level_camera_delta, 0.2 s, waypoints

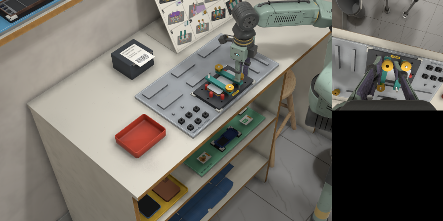R 203 1135 1218, 0 100 0, -52 0 -85, 27. Base. Camera 2080, -4 73 68, 100 5 0

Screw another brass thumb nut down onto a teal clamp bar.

R501513500500500500494 B500500500
